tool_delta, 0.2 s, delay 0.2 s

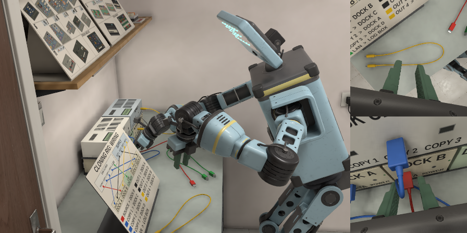R -249 853 1713, -72 69 11, 15 0 99, 33. L -12 677 1252, -16 96 24, 82 -1 57, 26. Base. Camera 900, -2 37 93, 100 5 0

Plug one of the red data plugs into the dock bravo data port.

R500500484500500500500 L500500500 B500500500
